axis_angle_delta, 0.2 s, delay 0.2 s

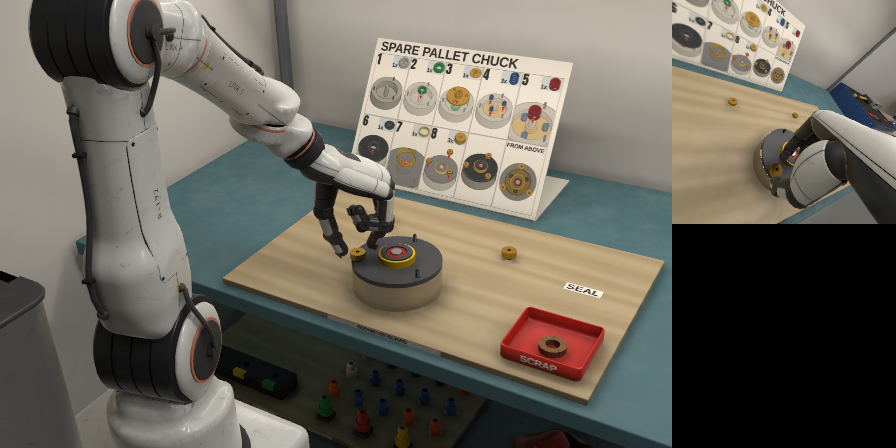R 520 21 100, -1 -1 -100, 78 -62 0, 16, tips 22 41 176, 22 94 178, 9 61 105, -14 57 94, -30 56 85. Base. Camera -450 -595 776, 72 49 -49, 53 -85 -6

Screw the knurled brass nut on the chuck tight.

position: 0.0 -0.1 -1.2; rotation: 0.05 -0.04 1.00 14.2; gripper: 0.7; thumb: 0.0 0.6 -0.1; index: 0.0 -0.9 0.0; middle: 0.0 0.0 0.0; ring: 0.0 0.0 -0.1; little: 0.0 0.0 0.0
